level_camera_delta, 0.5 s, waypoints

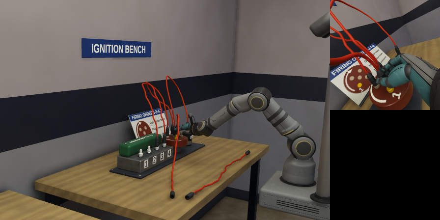R 77 415 1909, -89 29 36, 38 0 93, 12, tips 13 27 105, 18 50 105, 3 53 106. Base. Camera 556, 1 16 99, 100 -3 0

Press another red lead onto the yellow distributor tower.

R499511500500500500488t502525490i499486494m501490495 B500500500
